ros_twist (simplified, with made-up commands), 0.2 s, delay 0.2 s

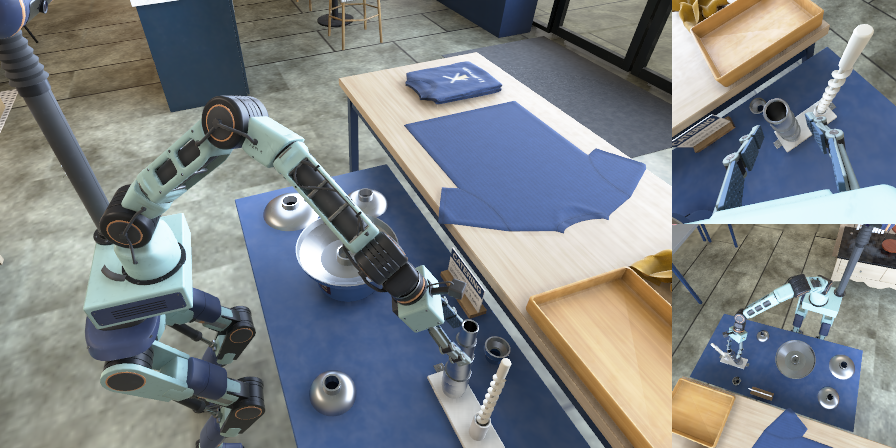R 627 -400 215, 53 -17 -83, -30 -95 0, 74. Base. Camera 305 -819 991, 16 71 -68, 97 -25 -4

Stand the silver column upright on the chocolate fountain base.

twist: {linear: {x: 0.014, y: -0.003, z: -0.018}, angular: {x: 0.01, y: 0.02, z: 0.00}}
gripper: {position: 0.034}
cmd_vel: {linear: {x: 0.000, y: 0.000}, angular: {z: 0.00}}
